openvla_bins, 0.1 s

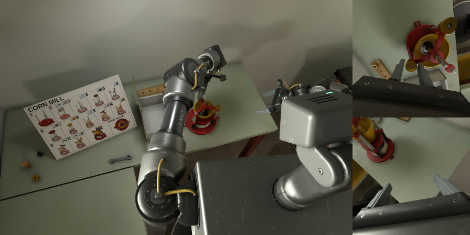R 434 -72 1197, -58 15 80, 44 -77 46, 108. L 122 -118 1175, -2 50 87, -32 82 -48, 35. Base. Camera 1128, 2 -50 -87

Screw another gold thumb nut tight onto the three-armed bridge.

128 128 128 128 128 128 250 128 128 128 129 114 105 98 128 128 128
